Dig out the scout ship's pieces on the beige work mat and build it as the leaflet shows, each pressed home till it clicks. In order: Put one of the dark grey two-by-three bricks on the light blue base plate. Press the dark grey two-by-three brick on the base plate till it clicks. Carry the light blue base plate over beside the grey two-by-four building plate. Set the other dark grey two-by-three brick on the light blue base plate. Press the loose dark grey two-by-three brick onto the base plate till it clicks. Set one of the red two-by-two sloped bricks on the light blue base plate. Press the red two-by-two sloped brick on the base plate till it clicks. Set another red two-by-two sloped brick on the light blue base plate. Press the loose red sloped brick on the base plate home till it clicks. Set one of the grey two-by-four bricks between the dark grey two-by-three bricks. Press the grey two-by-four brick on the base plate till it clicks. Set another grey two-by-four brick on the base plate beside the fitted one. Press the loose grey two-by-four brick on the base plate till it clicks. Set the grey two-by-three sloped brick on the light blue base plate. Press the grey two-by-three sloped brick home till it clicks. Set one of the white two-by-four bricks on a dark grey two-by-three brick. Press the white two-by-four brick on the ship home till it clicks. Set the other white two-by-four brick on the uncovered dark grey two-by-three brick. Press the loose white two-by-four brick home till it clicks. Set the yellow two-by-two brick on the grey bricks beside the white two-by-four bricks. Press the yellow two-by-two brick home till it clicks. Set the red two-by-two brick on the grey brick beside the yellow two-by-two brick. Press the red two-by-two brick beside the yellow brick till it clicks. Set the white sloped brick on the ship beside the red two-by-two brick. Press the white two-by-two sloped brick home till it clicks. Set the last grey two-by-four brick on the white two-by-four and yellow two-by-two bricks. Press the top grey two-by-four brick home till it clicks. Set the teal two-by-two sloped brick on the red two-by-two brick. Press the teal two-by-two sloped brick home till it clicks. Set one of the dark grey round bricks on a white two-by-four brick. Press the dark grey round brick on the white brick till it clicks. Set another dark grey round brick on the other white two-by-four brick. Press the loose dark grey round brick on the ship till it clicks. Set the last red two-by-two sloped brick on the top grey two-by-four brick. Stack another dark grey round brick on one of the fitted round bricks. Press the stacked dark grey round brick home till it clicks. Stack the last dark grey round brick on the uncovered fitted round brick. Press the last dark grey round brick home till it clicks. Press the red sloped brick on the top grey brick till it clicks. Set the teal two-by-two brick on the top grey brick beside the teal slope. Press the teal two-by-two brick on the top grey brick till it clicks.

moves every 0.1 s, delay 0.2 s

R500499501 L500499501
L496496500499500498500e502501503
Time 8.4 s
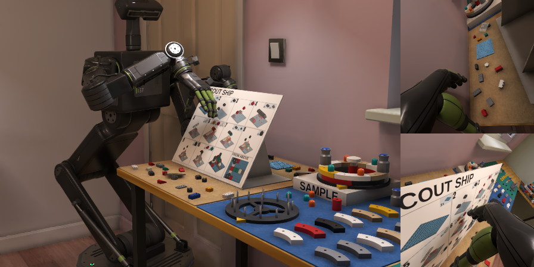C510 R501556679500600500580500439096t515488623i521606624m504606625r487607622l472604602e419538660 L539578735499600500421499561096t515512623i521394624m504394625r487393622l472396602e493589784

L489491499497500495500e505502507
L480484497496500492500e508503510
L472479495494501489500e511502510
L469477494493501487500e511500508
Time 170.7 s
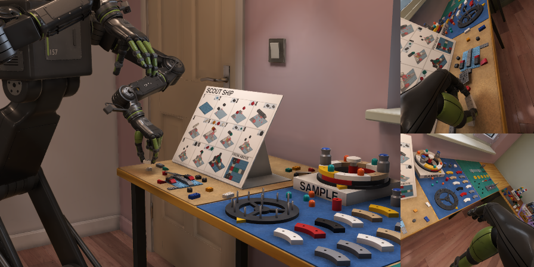C510 R459516581500600500588500453096t515488623i521606624m504606625r487607622l472604602e381499550 L459592654499600500411499546016t515475624i515433625m506455563r490457556l478458551e472526731

L512498485500482499500e497508475
L512499485500482500500e497506475
L512499485500482500500e496506476
L512500486500482500500e494507476
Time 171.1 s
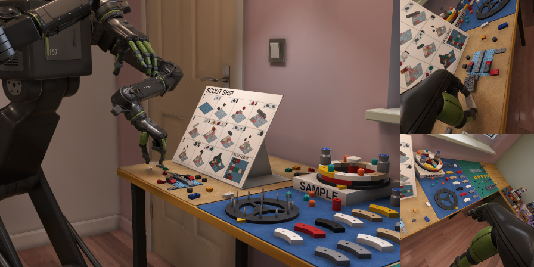C510 R459516581500600500588500453096t515488623i521606624m504606625r487607622l472604602e381499550 L464592648500600500403500524016t515475624i515433625m506455563r490457556l478458551e471529724

L512500486500482499500e493507476
L512501486500482499500e493506476
L512501485499482500500
L512501485499482500500
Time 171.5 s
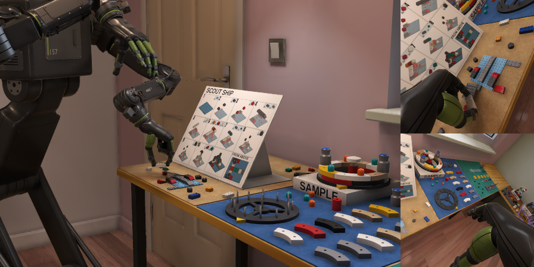C510 R459516581500600500588500453096t515488623i521606624m504606625r487607622l472604602e381498550 L470592641500600500400500493016t515475624i515433625m506455563r490457556l478458551e468532711

L512501486500482500500
L512502486500482500500
L512503486500482500500
L511504488500485499500
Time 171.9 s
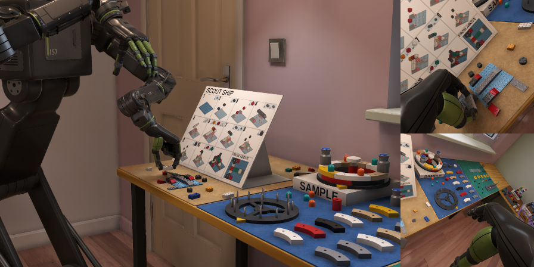C510 R459516581500600500588500453096t515488623i521606624m504606625r487607622l472604602e381498550 L476593634499600500406499466016t515475624i515433625m506455563r490457556l478458551e463534700

L508503491500488499500
L505501494499492500500
hold
hold
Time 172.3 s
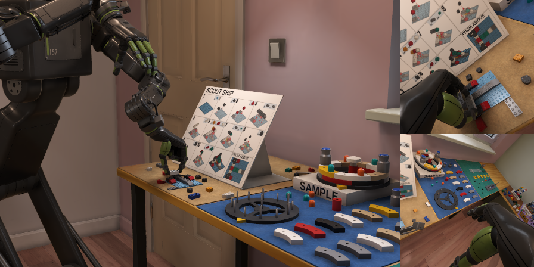C510 R459516581500600500588500453096t515488623i521606624m504606625r487607622l472604602e381498550 L480595629500600500415500447016t515475624i515433625m506455563r490457556l478458551e460535691

L500499502500500499500
hold
hold
hold
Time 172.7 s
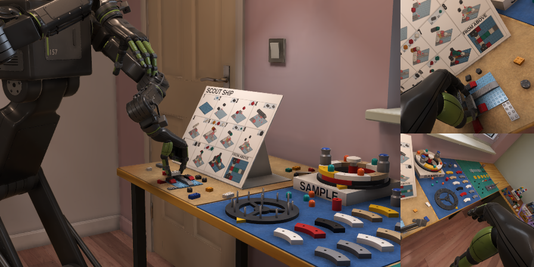C510 R459516581500600500588500453096t515488623i521606624m504606625r487607622l472604602e381498550 L481595629500600500416500446016t515475624i515433625m506455563r490457556l478458551e460535691

hold
hold
L500498502
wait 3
L500502501500502500500t500485496
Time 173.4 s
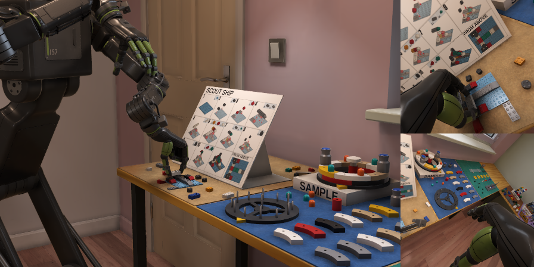C510 R459516581500600500588500453096t515488623i521606624m504606625r487607622l472604602e381498550 L481595629500600500416500446016t515475624i515433625m506455563r490457556l478458551e460535691

L500505500501503501500
L500505501
L499503500
hold
L499500501
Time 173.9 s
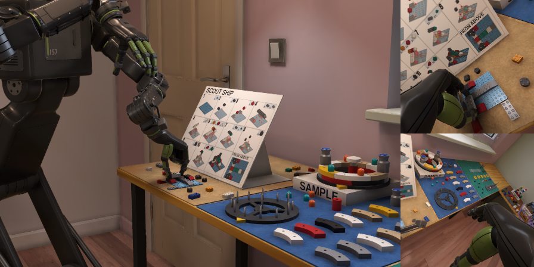C510 R459516581500600500588500453096t515488623i521606624m504606625r487607622l472604602e381498550 L481597629499600501415500448016t514475624i515433625m506455563r490457556l478458551e459535691

hold
hold
L499500501500499500500
L498500501500497500500
hold
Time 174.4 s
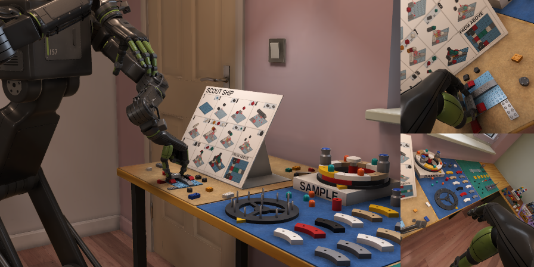C510 R459516581500600500588500453096t515488623i521606624m504606625r487607622l472604602e381498550 L481597629500600501415500448016t514474624i515433625m506455563r490457556l478458551e459535690

hold
hold
L499500501499499500500
L499500501499498500500
hold
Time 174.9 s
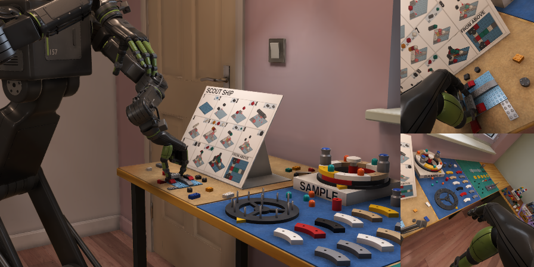C510 R459516581500600500588500453096t515488623i521606624m504606625r487607622l472604602e381498550 L481597629500600501416500446016t514474624i515433625m506455563r490457556l478458551e459535690

hold
L499498501
L499497501
L500497501500499500500
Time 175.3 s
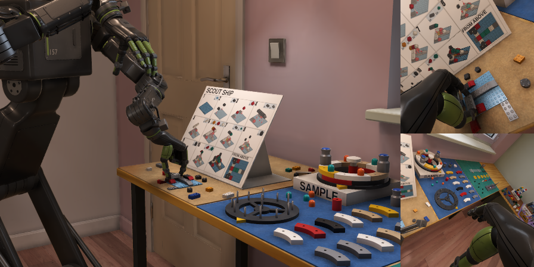C510 R459516581500600500588500453096t515488623i521606624m504606625r487607622l472604602e381498550 L481597628500600500417500444016t514474624i515433625m506455563r490457556l478458551e458535690

L500498501500498500500e502496497
L500499501
hold
L500501502
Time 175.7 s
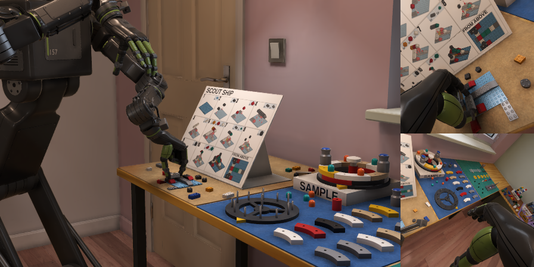C510 R459516581500600500588500453096t515488623i521606624m504606625r487607622l472604602e381499550 L480597628500600501418500443016t514474624i515433625m506455563r490457556l478458551e459534689

L499502502
Lt502485497
hold
hold
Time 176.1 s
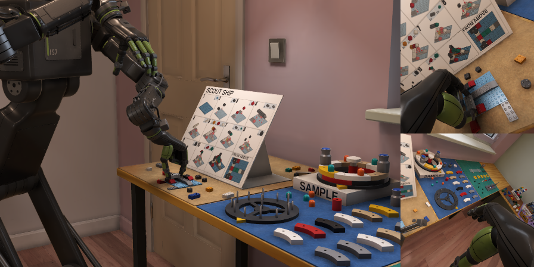C510 R459516581500600500588500453096t515488623i521606624m504606625r487607622l472604602e381498550 L481597628500600501418500443016t514474624i515433625m506455563r490457556l478458551e459535689

L500499501
L500497501
L499497501
L499498501500501500500
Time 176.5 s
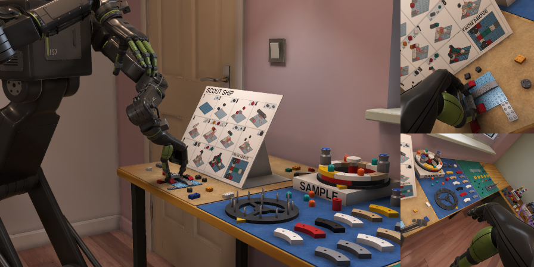C510 R459516581500600500588500453096t515488623i521606624m504606625r487607622l472604602e381499550 L480597628499600501418500443016t514474625i515433625m506455563r490457556l478458551e459534689

L499499501
L499500501
L499501501
L499502501
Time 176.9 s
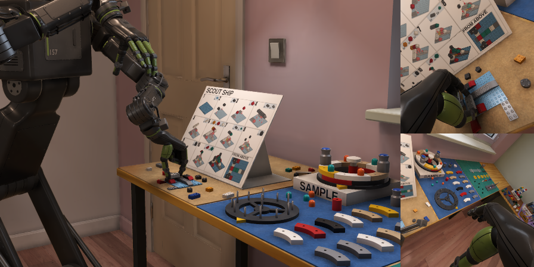C510 R459516581500600500588500453096t515488623i521606624m504606625r487607622l472604602e381499550 L480597628499600501418500443016t514474625i515433625m506455563r490457556l478458551e459534689

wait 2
L500500501t501492498i501507498
L500499501t500501500i500501500
Lt500502500i500498500
L499498502t500504500i500496500
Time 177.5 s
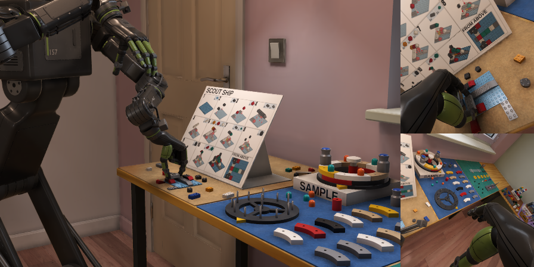C510 R459516581500600500588500453096t515488623i521606624m504606625r487607622l472604602e381499550 L480597628500600501417500444016t514475625i515433625m506455563r490457556l478458551e459535689

L499496502
L500495502
L500492501m500501505r500502504l501502503
L498491500499500499500t501500500m500502507r500501503l500501503
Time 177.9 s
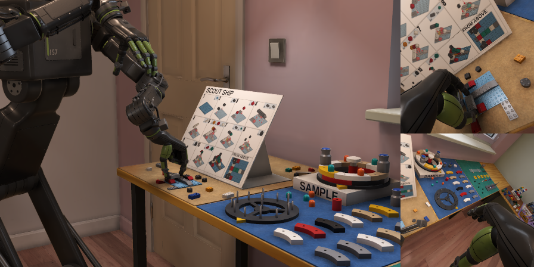C510 R459516581500600500588500453096t515488623i521606624m504606625r487607622l472604602e381499550 L480596628499600501417500443022t514479625i515429625m506455563r490457556l478458551e459534690

L489492495m500501508r500502507l500501504
L481495490m500500506r500501504l500501502
L484498492m500500502r500500504l501502504
Lm500500502r500500502l501501504
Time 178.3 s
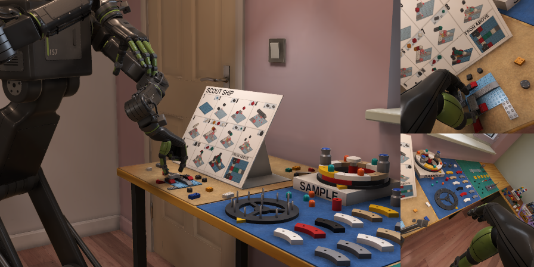C510 R459516581500600500588500453096t515488623i521606624m504606625r487607622l472604602e381499550 L477594627500600500417500444022t515479625i515428625m506457570r490459561l478459555e458535688

Lm500500502r500500502
Lr500500502
Lm500500502r500500502l500500501
Lr500501501
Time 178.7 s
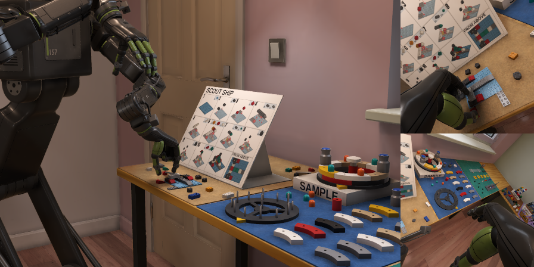C510 R459516581500600500588500453096t515488623i521606624m504606625r487607622l472604602e381499550 L475594625500600500418500443022t515479625i515428625m506457573r490459564l479461559e457535687

Lr500501501
L499502501
L500507501
L500513500
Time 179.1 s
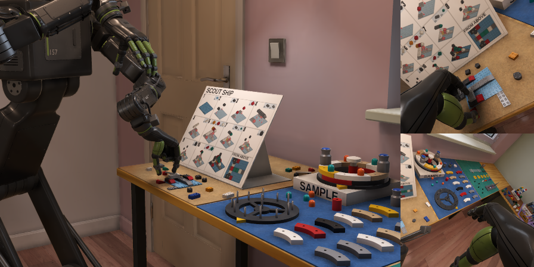C510 R459516581500600500588500453096t515488623i521606624m504606625r487607622l472604602e381498550 L475594625500600500417500443022t515479625i515428625m507457574r490460566l479461559e457535687

L499515500
L497518500i501498502
L497520501
L496519504
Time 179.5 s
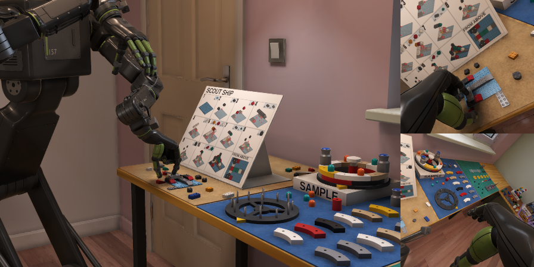C510 R458516581501600499588499453096t515488623i521606624m504606625r487607622l472604602e381499550 L475596625503600501418503443022t515479625i514429624m507457574r490460566l479461559e455535685

L498514504
L500505503
L501498502e506496504
L501493502i501499501
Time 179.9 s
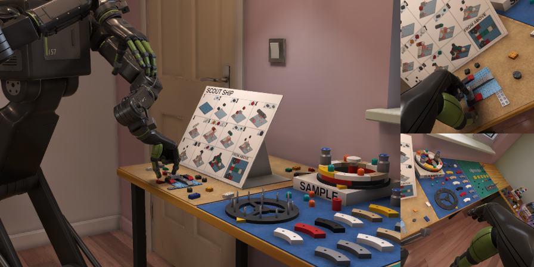C510 R459516581500600500588500453096t515488623i521606624m504606625r487607622l472604602e381499550 L474595625503600501418503443022t515479625i515428625m507457574r490460566l479461559e456536686

L500491502
hold
Li499501499
hold
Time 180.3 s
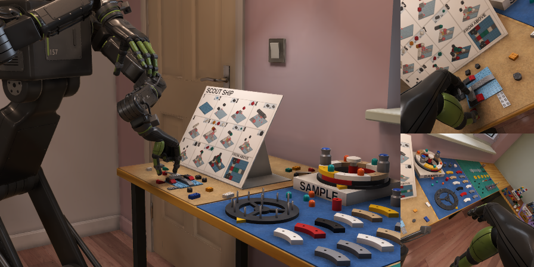C510 R459516581500600500588500453096t515488623i521606624m504606625r487607622l472604602e381498550 L475593625501600500417501444022t515479625i516427626m507457574r490460566l479461559e457534687

L500499501
L502499500500502501500t500494500i500506500
L504498498500506500500i500505500
L507497497500510500500i500505500
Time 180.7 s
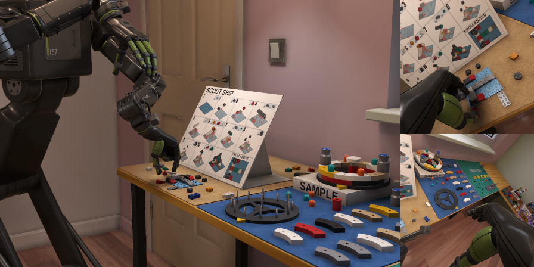C510 R459516581500600500588500453096t515488623i521606624m504606625r487607622l472604602e381498550 L475593625500600500417500444022t515479625i515428625m507457574r490460566l479461559e458534687

L510496495500514500500t500496499i500504499
L512495494500517500500t501492498i501509498m500500498r500500498l500500498
L512495493500518500500t500499500i500501500m499500500r499500500l501500500
L512496493499518500500
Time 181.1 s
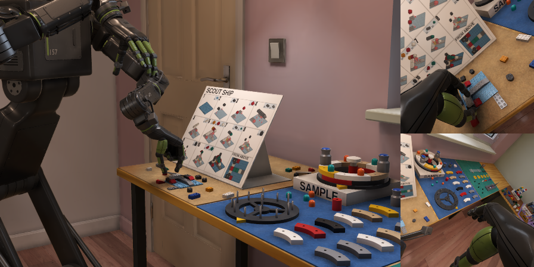C510 R459516581500600500588500453096t515488623i521606624m504606625r487607622l472604602e381498550 L479592623500600500408500462010t515471624i515436625m507457574r490460566l479461559e461532689

L512496493499517500500m500500501r500500501l500500501
L512496494500517500500e511490507
L512495493500518500500t500501500e511489506
L512495494500518500500e510491508
